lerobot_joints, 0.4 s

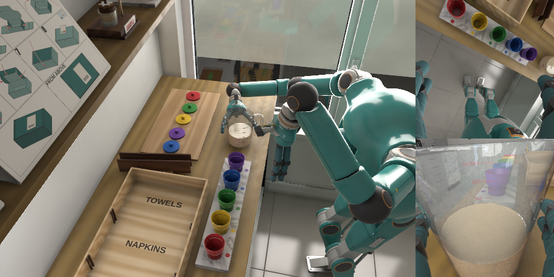R joints 43 54 -13 66 136 -91 -1, 499 -262 70, -3 99 -14, 100 3 0, 126, tips 0 -75 145, 12 74 147, -12 74 147. L joints 117 74 -46 87 -71 114 -28, 471 247 411, 21 -20 -96, 16 -96 23, 126, tips 0 75 145, 12 -74 147, -12 -74 147. Torso joints 445. Base. Camera 646 1005 1170, 0 -74 -67, -100 3 -3
{"right_j1.pos": 42.9, "right_j2.pos": 53.7, "right_j3.pos": -13.1, "right_j4.pos": 65.7, "right_j5.pos": 136.4, "right_j6.pos": -91.1, "right_j7.pos": -1.0, "right_grip.pos": 100, "right_thumb_x.pos": 0.0, "right_thumb_y.pos": -75.3, "right_thumb_z.pos": 145.4, "right_index_x.pos": 11.5, "right_index_y.pos": 73.8, "right_index_z.pos": 147.0, "right_middle_x.pos": -11.5, "right_middle_y.pos": 74.0, "right_middle_z.pos": 146.7, "left_j1.pos": 117.2, "left_j2.pos": 74.4, "left_j3.pos": -46.2, "left_j4.pos": 87.5, "left_j5.pos": -70.5, "left_j6.pos": 114.0, "left_j7.pos": -28.2, "left_grip.pos": 100, "left_thumb_x.pos": 0.0, "left_thumb_y.pos": 75.1, "left_thumb_z.pos": 145.5, "left_index_x.pos": 11.5, "left_index_y.pos": -74.1, "left_index_z.pos": 146.5, "left_middle_x.pos": -11.5, "left_middle_y.pos": -74.1, "left_middle_z.pos": 146.5, "t1.pos": 445.2, "forward.pos": 0.0, "left.pos": 0.0, "turn_left.pos": 0.0}

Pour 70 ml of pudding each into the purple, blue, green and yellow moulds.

{"right_j1.pos": 43.0, "right_j2.pos": 53.8, "right_j3.pos": -13.3, "right_j4.pos": 65.6, "right_j5.pos": 136.5, "right_j6.pos": -91.2, "right_j7.pos": -1.1, "right_grip.pos": 85, "right_thumb_x.pos": 0.0, "right_thumb_y.pos": -62.3, "right_thumb_z.pos": 145.6, "right_index_x.pos": 11.5, "right_index_y.pos": 61.8, "right_index_z.pos": 147.0, "right_middle_x.pos": -11.5, "right_middle_y.pos": 62.0, "right_middle_z.pos": 146.7, "left_j1.pos": 117.2, "left_j2.pos": 74.5, "left_j3.pos": -46.2, "left_j4.pos": 87.5, "left_j5.pos": -70.5, "left_j6.pos": 114.0, "left_j7.pos": -28.2, "left_grip.pos": 100, "left_thumb_x.pos": 0.0, "left_thumb_y.pos": 75.1, "left_thumb_z.pos": 145.4, "left_index_x.pos": 11.5, "left_index_y.pos": -74.1, "left_index_z.pos": 146.5, "left_middle_x.pos": -11.5, "left_middle_y.pos": -74.1, "left_middle_z.pos": 146.5, "t1.pos": 445.0, "forward.pos": 0.0, "left.pos": 0.0, "turn_left.pos": 0.0}
